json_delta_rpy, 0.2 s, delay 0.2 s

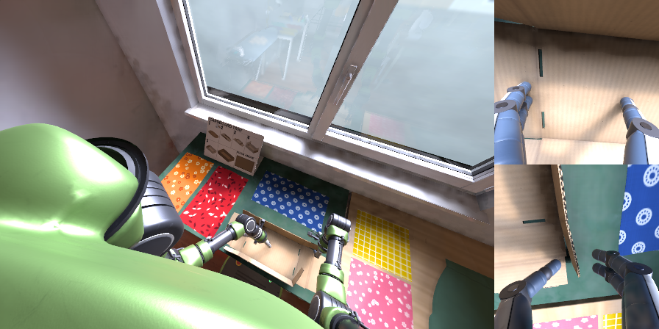R 383 -235 49, 6 0 -100, 100 0 6, 46, tips 0 -32 145, 12 31 147, -12 31 146. L 274 59 16, 1 1 -100, 1 -100 -1, 126, tips 0 75 145, 12 -74 146, -12 -74 147. Base. Camera 95 31 1010, 50 25 -83, 45 -89 0

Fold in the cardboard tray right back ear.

{"right": {"position": {"x": -9.2, "y": 1.9, "z": -3.4}, "rotation": {"roll": 0.0, "pitch": 0.0, "yaw": -2.5}}, "left": {"grip": 0.93}}
